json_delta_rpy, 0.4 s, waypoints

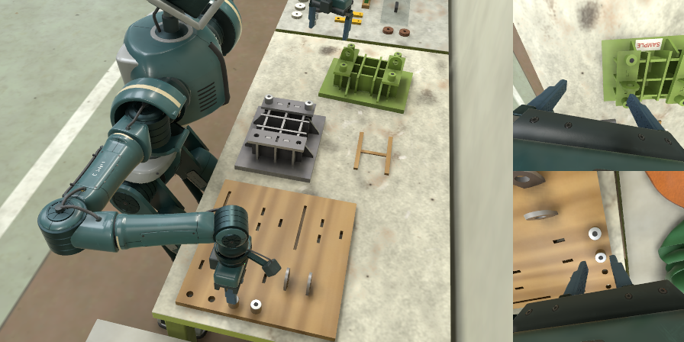R 312 -470 922, 0 0 -100, 0 -100 0, 40. L 359 440 1020, -1 1 -100, 93 -36 -1, 110. Base. Camera 500 -1037 1875, -17 68 -71, 97 25 0

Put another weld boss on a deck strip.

{"right": {"position": {"x": -0.1, "y": -3.0, "z": -39.2}, "rotation": {"roll": -0.2, "pitch": -0.1, "yaw": -0.1}}, "left": {"position": {"x": 0.1, "y": -0.1, "z": 0.1}}, "base": {"forward": -0.1, "left": 0.0, "turn_left": 0.0}}
